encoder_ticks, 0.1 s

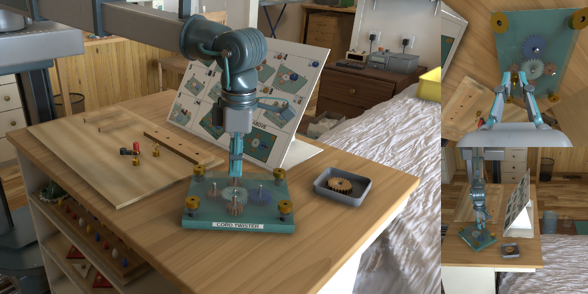R joints -7 86 214 214 0 -86 146, 929 101 70, 0 0 -100, 65 -76 0, 15. Torso joints 675. Base. Camera 1342 -390 430, -61 66 -44, 73 69 2
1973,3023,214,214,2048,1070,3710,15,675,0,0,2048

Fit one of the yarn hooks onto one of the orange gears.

1973,3010,215,215,2048,1083,3710,0,675,0,0,2048
